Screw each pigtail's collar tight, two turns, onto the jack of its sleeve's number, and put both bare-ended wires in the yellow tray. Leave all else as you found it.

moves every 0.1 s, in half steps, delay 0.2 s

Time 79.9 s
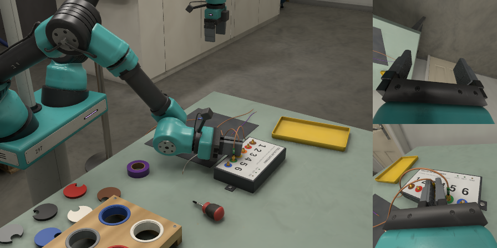C528 R537653509599512489489500401007 L529622660500600500543500590094

R497502497502564499500
R495502498502568499500
R495502498502574499500
R493502498502578499500
R494502500503556501500
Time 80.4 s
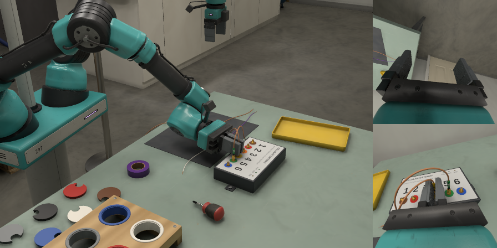C528 R537653508574511433433500426007 L529622660500600500543500590094

hold
R496502501500504500500
hold
R496502501501500502510 L500500500
R498502501501472502506
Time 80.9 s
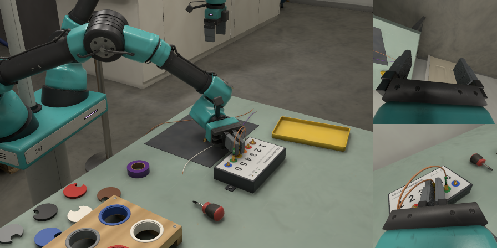C528 R536653508543512411410500457007 L529622660500600500543500590094

R503500501500438500500
R504498501500426500500
R504500505500426500500
R501500504502432499500
R501500504500436500500
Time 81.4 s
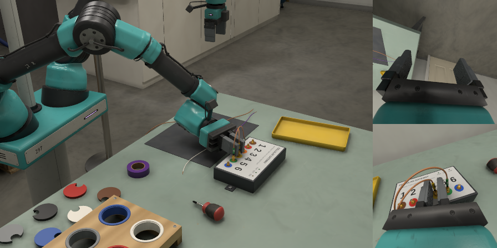C528 R536653508567512427426500433013 L529622660500600500543500590094

R501500504500440500500
R501500504500442500487
R501500504500458500500
R499502503500478500500
R499500498500508500500
